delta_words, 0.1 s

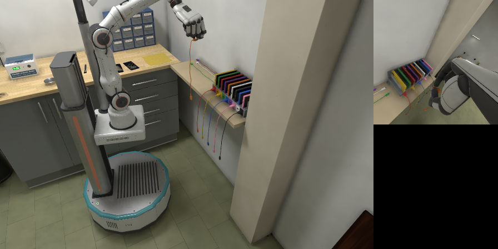R 45 464 1351, 14 99 7, 74 -6 -67, 1, tips 26 51 156, 26 82 158, 9 64 89, -14 61 79, -31 59 72. Base. Camera 1728, -1 61 79, 100 1 0

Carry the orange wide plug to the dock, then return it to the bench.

R right 1 up 34 away 17 ccw 6 close 1t501514493i502485491m500500500r500500500l501500501 B500500500
